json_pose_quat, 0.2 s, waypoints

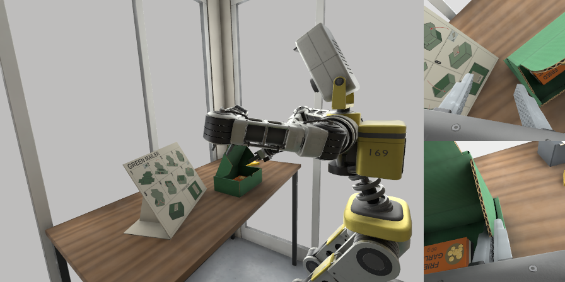R 491 -122 121, 84 1 -54, 1 -100 -1, 2. L 500 136 234, 59 -9 -81, -66 -63 -41, 61. Base. Camera -85 850 438, 66 -74 -17, -75 -66 -7
{"right": {"position": [0.491, -0.122, 0.121], "rotation": [0.005, -0.878, -0.001, -0.478], "gripper": 0.002}, "left": {"position": [0.500, 0.136, 0.234], "rotation": [0.094, -0.853, 0.419, -0.297], "gripper": 0.061}, "base": [0.000, 0.000, 0.000]}

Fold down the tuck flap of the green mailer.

{"right": {"position": [0.491, -0.122, 0.120], "rotation": [0.005, -0.879, -0.001, -0.478], "gripper": 0.000}, "left": {"position": [0.521, 0.121, 0.271], "rotation": [0.123, -0.786, 0.563, -0.224], "gripper": 0.068}}
